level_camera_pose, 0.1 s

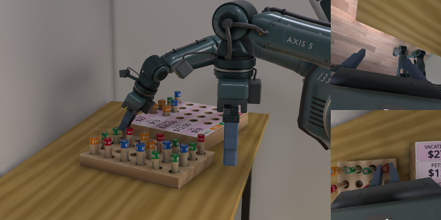R -119 512 1571, -45 88 18, 37 -1 93, 18. L 111 318 873, 0 100 0, 13 0 99, 110. Base. Camera 583, 0 28 96, 100 0 0
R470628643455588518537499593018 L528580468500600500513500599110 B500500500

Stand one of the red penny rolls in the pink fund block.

R470626643455588518537499593000
